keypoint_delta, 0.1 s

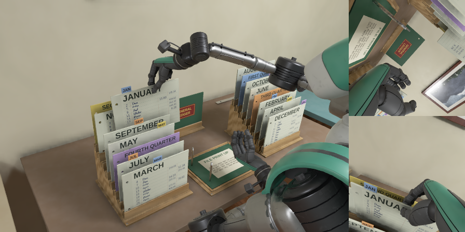R -60 387 890, -35 93 -2, -51 -17 84, 0, tips 15 40 124, 20 54 125, 8 53 124, -10 42 57, -22 41 52. L 246 551 881, -13 -82 56, 51 -54 -67, 34, tips 15 -22 124, 21 -71 125, 4 -71 125, -12 -71 122, -27 -74 109. Base. Camera 738, 1 48 88, 100 -2 0

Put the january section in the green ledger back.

R545485536503500495502501495t504530485i499485493m496487493r500500500l500500500 L500500500503497498498502504t500499500i500500501m500500500
